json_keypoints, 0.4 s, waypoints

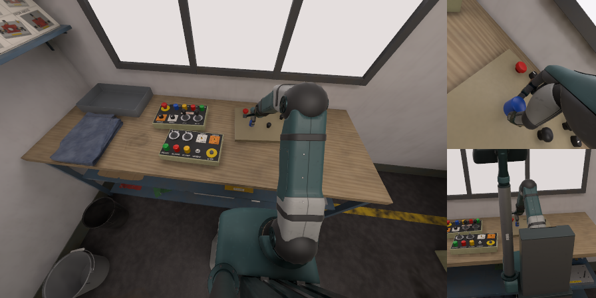R 695 61 77, 0 0 -100, 100 7 0, 15, tips 15 25 124, 15 67 125, 6 44 64. Base. Camera 12 179 747, 57 5 -82, 9 -100 0
{"arm": {"points": [694.9, 61.3, 196.6, 677.6, 60.2, 76.6, 712.9, 62.7, 76.7], "thumb": [14.8, 24.7, 124.2], "index": [15.0, 66.8, 125.1], "middle": [6.2, 43.5, 64.2]}, "base": [0.0, 0.0, 0.000]}

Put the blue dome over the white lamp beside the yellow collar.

{"arm": {"points": [616.7, 154.8, 216.6, 606.4, 152.2, 96.6, 626.7, 157.3, 96.6], "thumb": [16.1, 38.6, 120.8], "index": [17.6, 53.0, 121.2], "middle": [6.2, 44.5, 63.3]}, "base": [-0.2, 0.0, 0.000]}
